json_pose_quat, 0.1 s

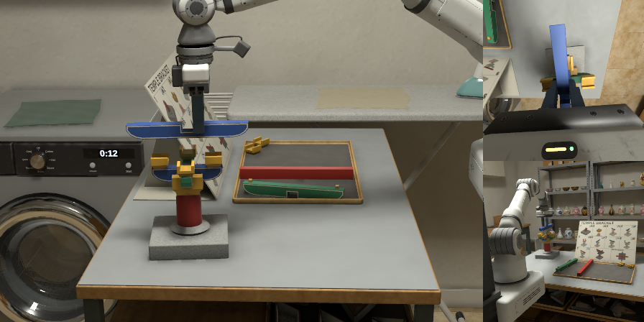R 734 190 241, -1 0 -100, -10 99 0, 20. Base. Camera 534 1645 648, 8 -95 -31, -100 -8 -2
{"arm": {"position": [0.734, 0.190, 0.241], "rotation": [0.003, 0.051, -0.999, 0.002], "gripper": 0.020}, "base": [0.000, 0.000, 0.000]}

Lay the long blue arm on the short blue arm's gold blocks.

{"arm": {"position": [0.737, 0.198, 0.229], "rotation": [0.001, 0.051, -0.999, 0.000], "gripper": 0.014}}
